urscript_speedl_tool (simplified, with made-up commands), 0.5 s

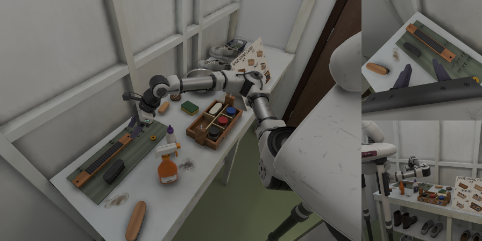R -211 590 548, -56 81 -18, -31 0 95, 54. Base. Camera 795, -2 70 71, 100 3 0

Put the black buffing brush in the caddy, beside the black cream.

speedl(in_tool([0.090, -0.070, 0.188, 0.56, 0.00, -0.80]), a=5)
rq_move(130)
set_base([0.000, 0.000, 0.000])
